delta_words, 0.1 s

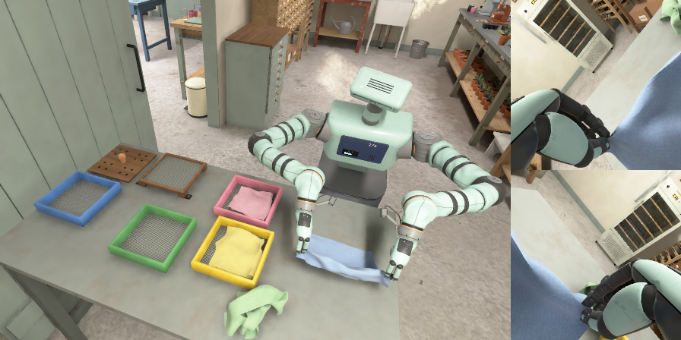R 169 731 537, -4 99 -10, -23 -11 -97, 0, tips 13 36 102, 18 46 105, 4 46 103. L 407 732 461, -3 99 -10, 44 10 89, 0, tips 13 -38 102, 18 -47 105, 3 -42 103. Base. Camera 858, 3 63 77, 100 -4 0

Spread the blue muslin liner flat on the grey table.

R left 2 up 25 near 4 tipnear 2 ccw 1 tipleft 1t501507497i499492497m500500500 L left 2 up 25 near 4 tipnear 2 cw 1 tipleft 1t501494498i499507498m500501500 B500500500
